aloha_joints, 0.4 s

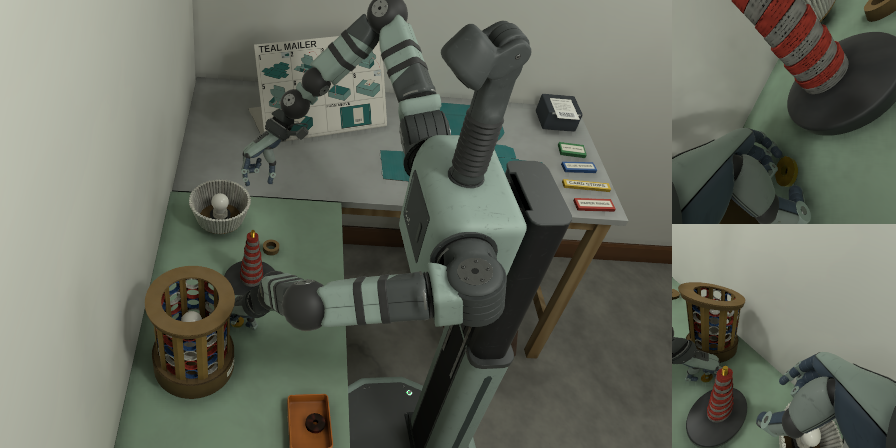R joints 165 55 -24 122 -7 -11 -47, 421 -313 257, -6 45 -89, 99 14 1, 27, tips 13 12 105, 13 66 106, 5 37 62, -8 33 55. L joints 76 -4 50 75 23 31 -48, 469 -85 1, 0 2 -100, -85 53 1, 27, tips 13 -12 90, 13 -66 91, 5 -37 63, -8 -34 56. Torso joints 825. Base. Camera 495 928 1368, -16 -69 -70, -99 11 11
[1.334, -0.068, 0.873, 1.306, 0.409, 0.539, -0.841, 0.33, 0.013, -0.012, 0.090, 0.013, -0.066, 0.091, 0.005, -0.037, 0.063, -0.008, -0.034, 0.056, 2.884, 0.966, -0.426, 2.123, -0.120, -0.188, -0.819, 0.33, 0.013, 0.012, 0.105, 0.013, 0.066, 0.106, 0.005, 0.037, 0.062, -0.008, 0.033, 0.055, 0.825, 0.000, 0.000, 0.000]

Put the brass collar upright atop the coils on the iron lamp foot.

[1.331, -0.069, 0.870, 1.301, 0.406, 0.538, -0.842, 0.26, 0.014, -0.016, 0.090, 0.014, -0.061, 0.091, 0.006, -0.036, 0.062, -0.008, -0.034, 0.056, 2.884, 0.966, -0.426, 2.123, -0.120, -0.188, -0.819, 0.33, 0.013, 0.012, 0.105, 0.013, 0.066, 0.106, 0.005, 0.037, 0.062, -0.008, 0.034, 0.054, 0.825, 0.000, 0.000, 0.000]
